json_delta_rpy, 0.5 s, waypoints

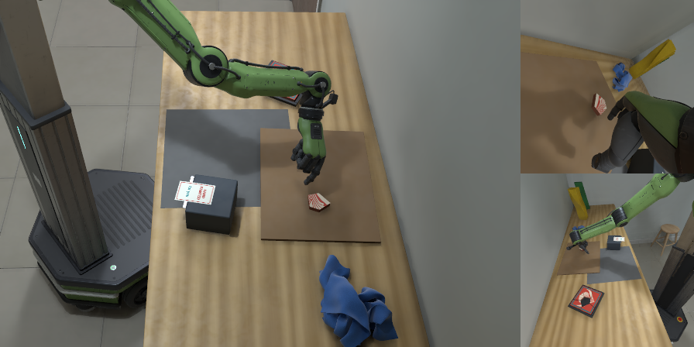R 327 -603 62, -35 13 -93, -34 -94 0, 47, tips 15 4 124, 15 89 125, 6 43 74, -10 40 66. Base. Camera -448 -1250 1231, 45 46 -77, 76 -65 6

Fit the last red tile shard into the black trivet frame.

{"arm": {"position": {"x": 1.6, "y": 1.4, "z": 0.7}, "rotation": {"roll": 0.0, "pitch": -0.1, "yaw": 0.0}, "thumb": {"thumb_x": 0.1, "thumb_y": 0.6, "thumb_z": 0.0}, "index": {"index_x": 0.0, "index_y": -0.2, "index_z": 0.0}, "middle": {"middle_x": 0.0, "middle_y": 0.0, "middle_z": -0.3}, "ring": {"ring_x": 0.0, "ring_y": 0.0, "ring_z": -0.4}}, "base": {"forward": 0.0, "left": 0.0, "turn_left": -7.2}}
